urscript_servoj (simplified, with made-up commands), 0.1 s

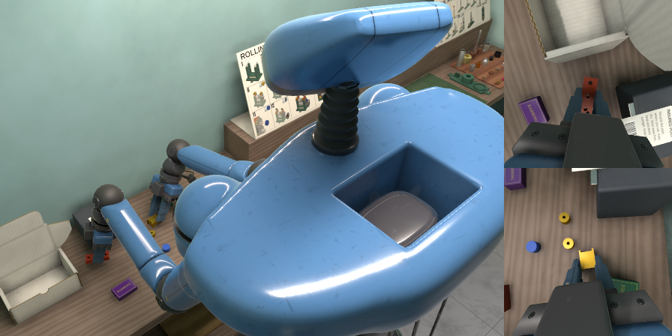R joints -15 46 39 31 -82 -87, 644 51 28, -7 51 -86, 99 14 0, 26. L joints 0 24 86 -16 -102 60, 599 273 51, 13 27 -96, 90 -44 0, 23. Torso joints 696. Base. Camera -393 542 1224, 57 -48 -67, -64 -77 1
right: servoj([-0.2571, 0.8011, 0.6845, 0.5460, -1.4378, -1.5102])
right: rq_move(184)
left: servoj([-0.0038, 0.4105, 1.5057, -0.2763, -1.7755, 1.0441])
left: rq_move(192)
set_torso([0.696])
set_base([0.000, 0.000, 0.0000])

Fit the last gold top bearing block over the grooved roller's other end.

right: servoj([-0.2575, 0.7959, 0.7024, 0.5456, -1.4477, -1.5036])
right: rq_move(255)
left: servoj([-0.0031, 0.4016, 1.5244, -0.2755, -1.7824, 1.0326])
left: rq_move(254)
set_base([0.000, 0.000, 0.0002])
